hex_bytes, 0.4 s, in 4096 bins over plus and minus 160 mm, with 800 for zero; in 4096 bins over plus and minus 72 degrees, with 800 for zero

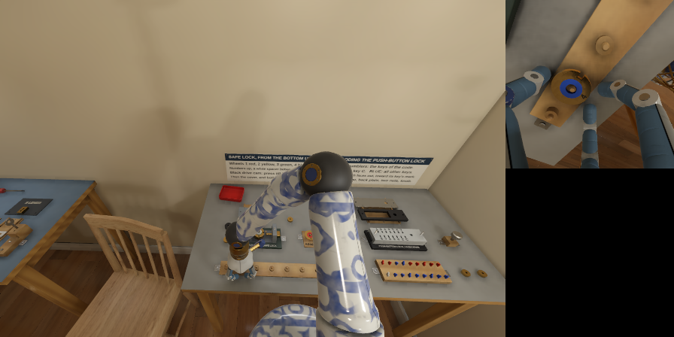R -42 782 336, 1 100 0, 8 0 -100, 50, tips 0 -59 146, 17 10 146, -18 11 146. Base. Camera 804, 0 64 77, 100 0 0

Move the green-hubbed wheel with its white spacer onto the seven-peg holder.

80C7EF6AA800800800A42800800800800800800800800800800800800
